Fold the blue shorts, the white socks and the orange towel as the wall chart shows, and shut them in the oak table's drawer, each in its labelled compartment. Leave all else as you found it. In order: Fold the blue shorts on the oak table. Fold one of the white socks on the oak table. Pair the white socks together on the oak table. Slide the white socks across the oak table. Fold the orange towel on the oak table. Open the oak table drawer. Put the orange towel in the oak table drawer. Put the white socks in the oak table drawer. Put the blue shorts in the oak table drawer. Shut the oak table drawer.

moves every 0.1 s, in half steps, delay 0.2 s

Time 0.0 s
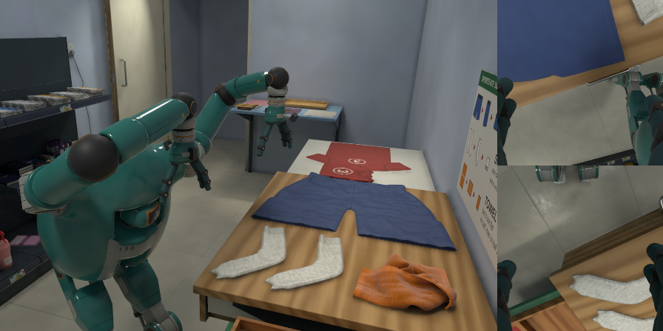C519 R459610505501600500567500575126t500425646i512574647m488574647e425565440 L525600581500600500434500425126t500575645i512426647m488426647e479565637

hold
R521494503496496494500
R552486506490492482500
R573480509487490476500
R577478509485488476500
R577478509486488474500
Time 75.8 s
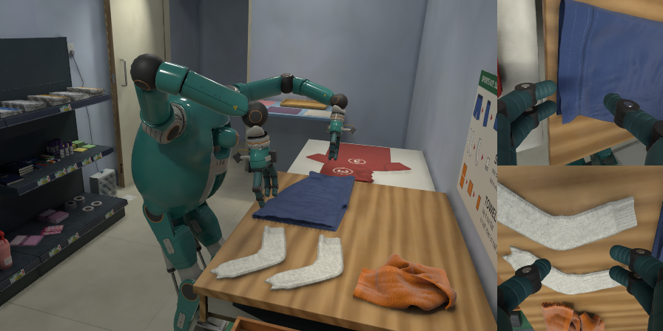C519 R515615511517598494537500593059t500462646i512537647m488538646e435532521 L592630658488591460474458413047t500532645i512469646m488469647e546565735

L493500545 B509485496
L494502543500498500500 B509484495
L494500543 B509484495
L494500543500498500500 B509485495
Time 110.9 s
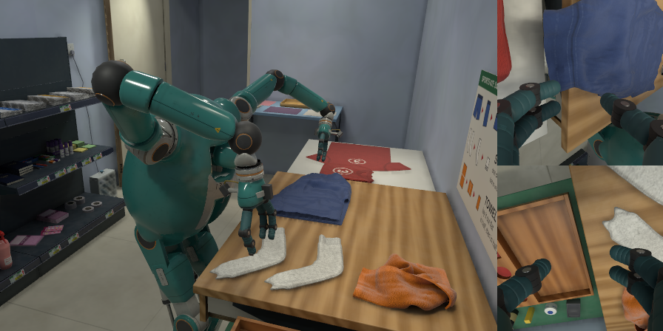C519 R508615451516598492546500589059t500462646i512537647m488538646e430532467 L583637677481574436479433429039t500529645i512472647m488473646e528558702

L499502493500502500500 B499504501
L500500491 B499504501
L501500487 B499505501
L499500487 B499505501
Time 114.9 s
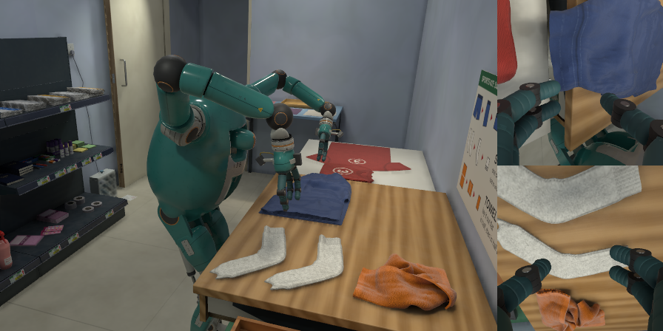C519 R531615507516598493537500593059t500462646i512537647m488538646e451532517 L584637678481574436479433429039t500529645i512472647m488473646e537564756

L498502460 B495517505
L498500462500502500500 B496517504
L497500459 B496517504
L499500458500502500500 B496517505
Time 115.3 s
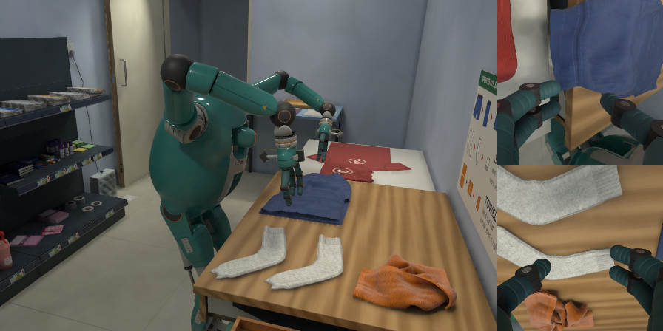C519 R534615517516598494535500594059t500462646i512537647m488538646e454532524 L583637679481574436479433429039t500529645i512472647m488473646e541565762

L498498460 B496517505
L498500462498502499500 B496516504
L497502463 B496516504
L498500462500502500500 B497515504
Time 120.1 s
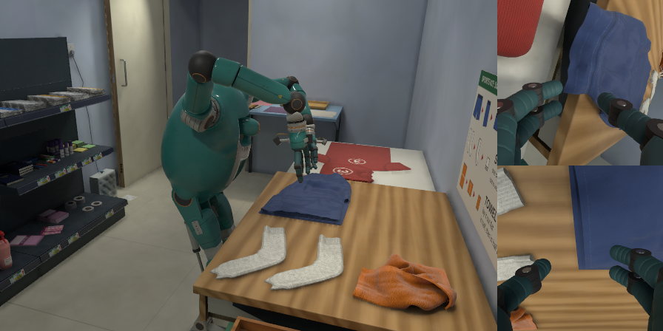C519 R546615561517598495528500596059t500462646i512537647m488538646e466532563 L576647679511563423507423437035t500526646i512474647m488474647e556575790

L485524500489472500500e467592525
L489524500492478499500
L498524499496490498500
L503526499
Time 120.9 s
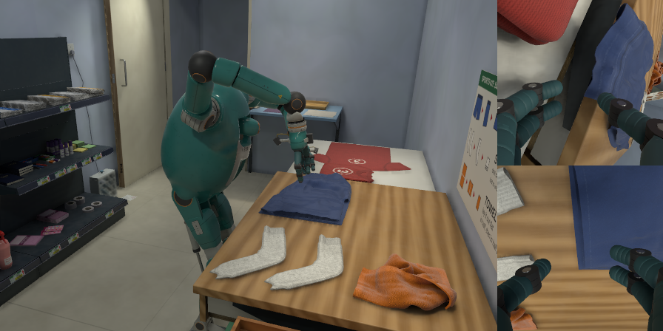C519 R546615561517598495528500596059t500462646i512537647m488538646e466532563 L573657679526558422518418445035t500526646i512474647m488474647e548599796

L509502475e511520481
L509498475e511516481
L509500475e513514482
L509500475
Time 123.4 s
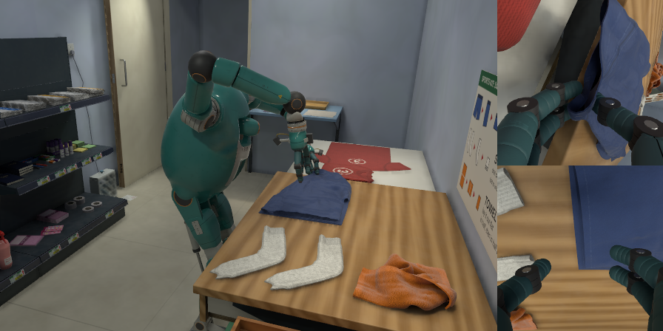C519 R546615561517598495528500596059t500462646i512537647m488538646e466532563 L577656670526558423518418445003t500515646i512495648m488494648e553605788

Lt500476488i500518490m500518490
Lt500474486i500520488m500519489
hold
hold
hold
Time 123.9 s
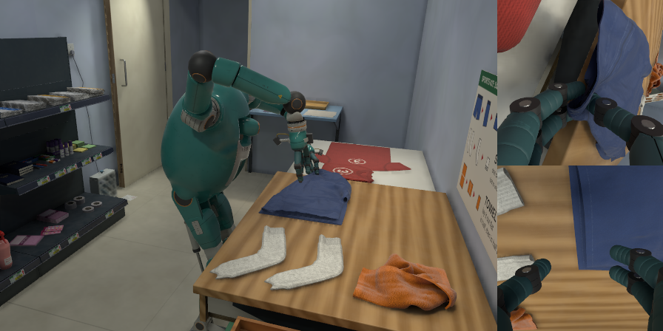C519 R546615561517598495528500596059t500462646i512537647m488538646e466532563 L578655670526558422518418445000t500511645i512497647m488497646e553605788

hold
L505478494
L514456489
L517444486t500477487
L518446489t500482491i500516492m500514493
L518446489t500488495i500511495m500510496e518456490
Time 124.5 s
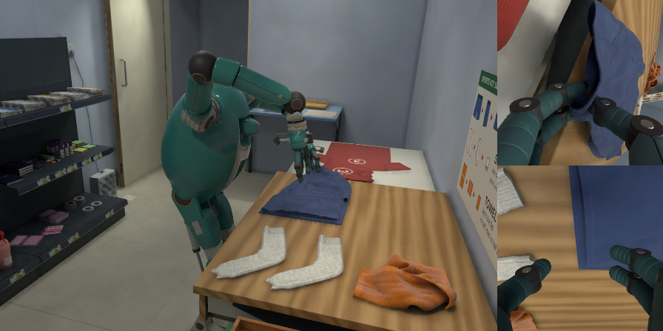C519 R546615561517598495529500596059t500462646i512537647m488538646e466532563 L579651669526557422518418446000t500510645i512497647m488497646e554602788

L520448489t500490495i500509495m500508496e518456490
L525452489e516462490
L527460488t500489495e514468489
L530460487
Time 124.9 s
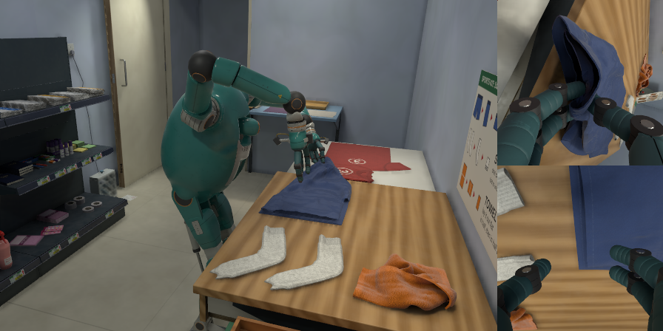C519 R546615561517598495528500596059t500462646i512537647m488538646e466532563 L583639666526558422518418445000t500511645i512497647m488497646e558594786

L532462488
L530464487
L530462487
L530462487
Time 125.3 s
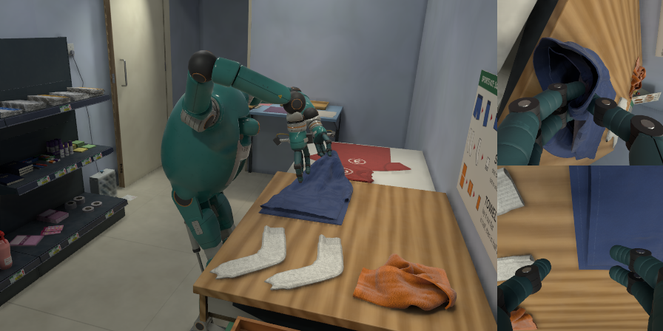C519 R546615561517598495529500596059t500462646i512537647m488538646e466532563 L589631664526558422518418445000t500510645i512497647m488497646e561587783

L530462487
L530464487t500487494i500512494m500511495
L530464487498500499500t500485493i500514493m500512494e509476484
L519476493t500482491i500516492m500514493
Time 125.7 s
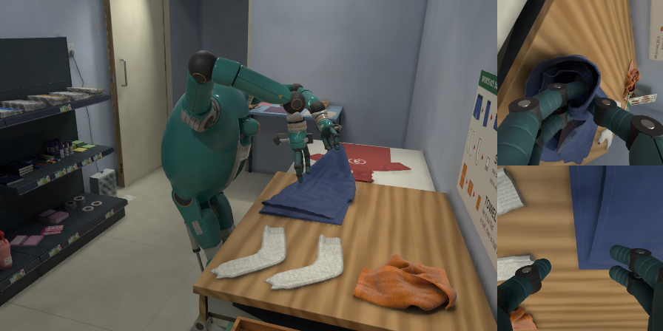C519 R546615561517598495529500596059t500462646i512537647m488538646e466532563 L595624661526558423518418445000t500510645i512497647m488497646e563582780

Lt500480490i500517491m500516492
Lt500478488i500519490m500518491
L500500500t500477487i500520489m500519490
hold
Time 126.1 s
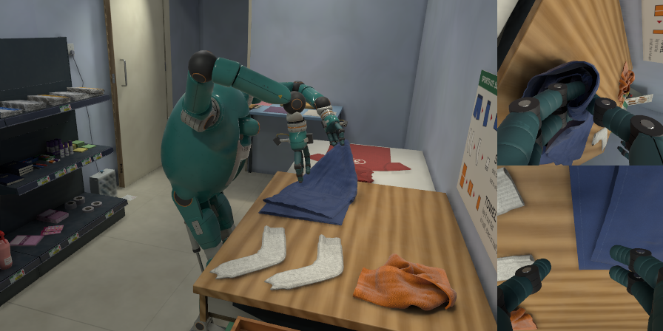C519 R546615561517598495528500596059t500462646i512537647m488538646e466532563 L600618659526557422518418446000t500510645i512497647m488497646e565579778

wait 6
R496498498
R494496495500502500500
R490494493501506498500
R486494492501506498500
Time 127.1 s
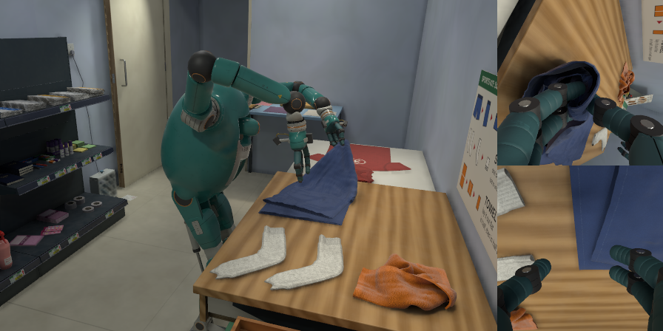C519 R546615561517598495529500596059t500462646i512537647m488538646e466532563 L600618659526557422518418446000t500510645i512497647m488497646e565579778

R483492490501506498500
R478492490503508499500e473506492
R476492489503510499500
R475494491503510499500
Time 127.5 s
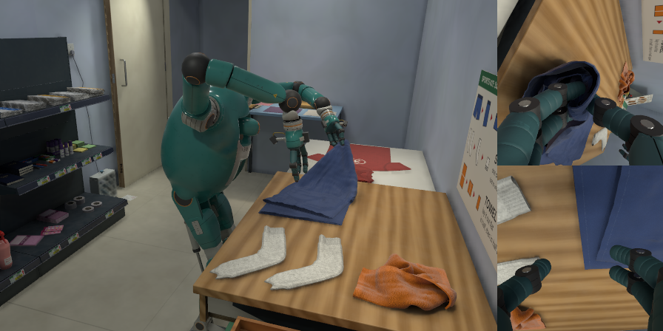C519 R543614559518598495533499594059t500462646i512537647m488538646e461533561 L599618659526557422518418446000t500510645i512497647m488497646e565579778

R476496496505510498500
R475498497507510499500
R477502503507508499500
R479506508507508499500
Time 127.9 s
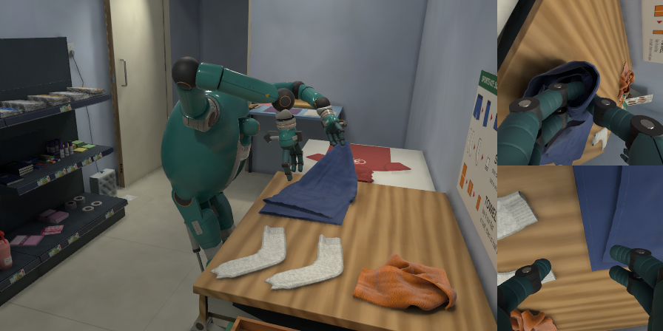C519 R537612557519598497540495591059t500462646i512537647m488538646e454536558 L600618659526557422518418446000t500510645i512497647m488497646e565579778

R481510513507506499500e477532483
R485512519509504500500e482538481
R490514526511502500500e490544478
R496514533510500502500e497548477
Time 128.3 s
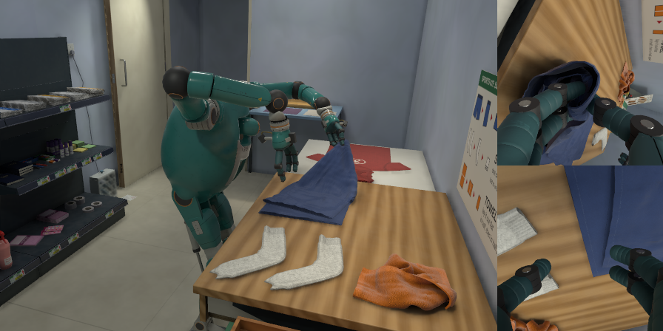C519 R533614559520598501545490589059t500462646i512537647m488538646e448543554 L599618659526557422518418446000t500510645i512497647m488497646e565579778

R500514539508498501500e504548477
R504516546508496501500e511548476
R508512550506494501500e520546480
R510510555504490502500e530540483
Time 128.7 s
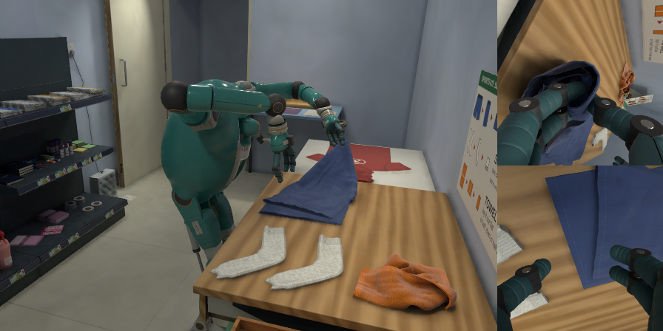C519 R532617567519598508545484588059t500462646i512537647m488538646e447553549 L599618659526557422518418446000t500510645i512497647m488497646e565579778

R511508558501488503500e538538484
R513504559502486501500e541534488
R513504559499486502500e546528490
R512500556497486501500e549520494
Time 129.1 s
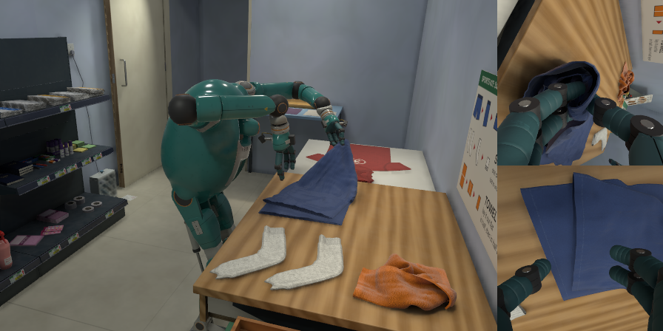C519 R534619577518598511540482590059t500462646i512537647m488538646e453562546 L600618659526557422518418446000t500510645i512497647m488497646e565579778

R513496554496486500500e551510499
R510496551493486501500e553510500
R509494548491486500500e552506502
R507496543491486500500e549500504
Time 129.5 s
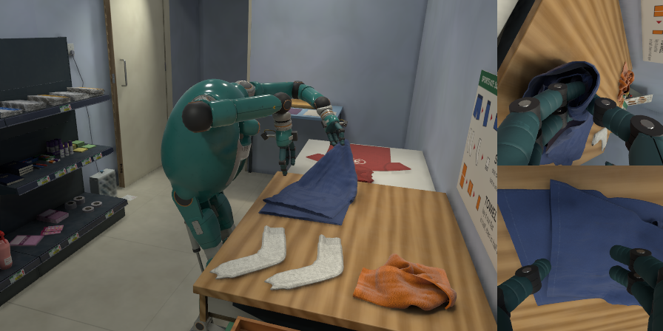C519 R537619589516598511530484594059t500462646i512537647m488538646e463566544 L600618659526557422518418446000t500510645i512497647m488497646e564579778

R505488537490488498500e541490507
R504490535490488498500e539492507
R502494529490490498500e536494508
R503494523490492498500e532492508
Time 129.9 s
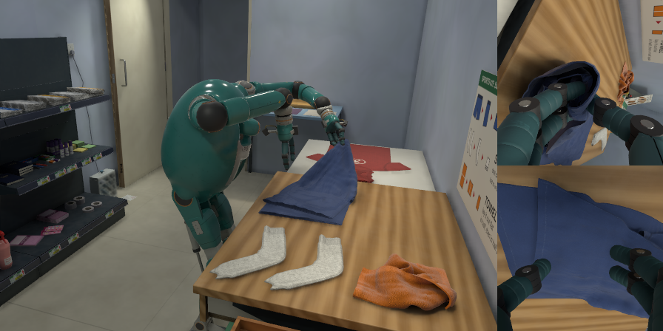C519 R538617599516599505520492598059t500462646i512537647m488538646e474566545 L600618659526557422518418446000t500510645i512497647m488497646e564579778

R503492517492492499500e525492507
R502496514494494499500e523492508
R501496512496496498500e513490506
R501498507498498499500
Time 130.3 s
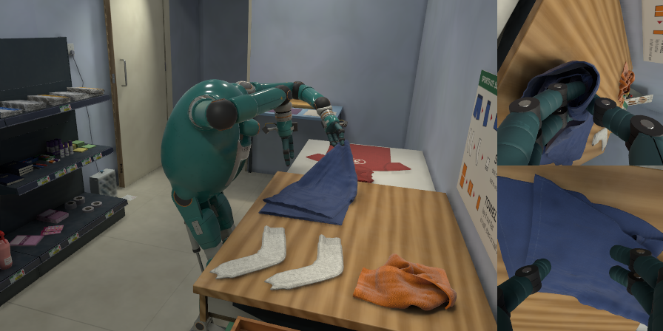C519 R539616604517599500514498599059t500462646i512537647m488538646e481565547 L600618659526557422518418446000t500510645i512497647m488497646e565580778

R499500502
R500498500
hold
hold
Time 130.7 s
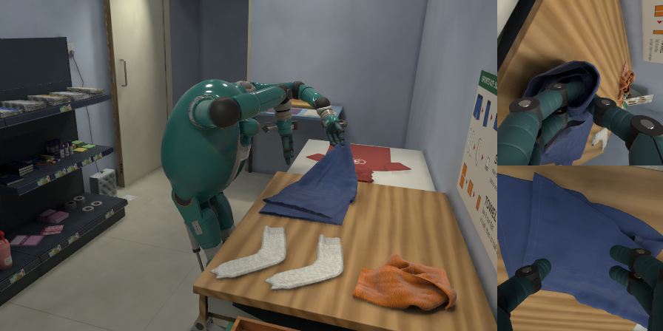C519 R539615605517598498512500599059t500462646i512537647m488538646e483564548 L600618659526557422518418446000t500510645i512497647m488497646e565579778

hold
hold
R499500502
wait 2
R502500505500498500500
R513510534500494500500
R524520564500490500500
R532526580500488500500
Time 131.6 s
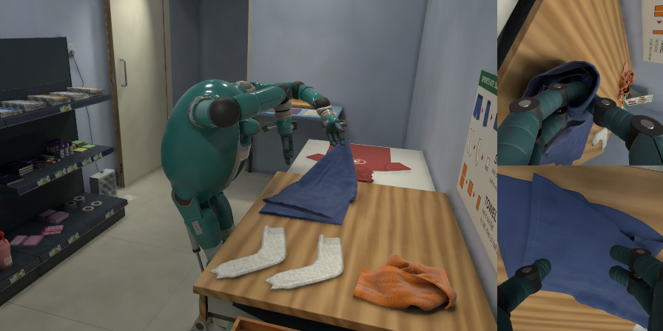C519 R539616605517598498512500599059t500462646i512537647m488538646e483564548 L599618659526557422518418446000t500510645i512497647m488497646e565579778

R531526582498488499500
R529526581498488499500
R528526583500488500500
R531526582502488501500
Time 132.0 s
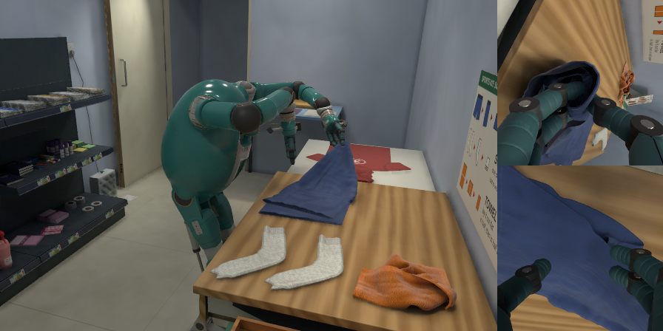C519 R545620621517598499504500600059t500462646i512537647m488538646e502569555 L600618659526557422518418446000t500510645i512497647m488497646e565579778

R529524577500488500500
R518516548
hold
hold
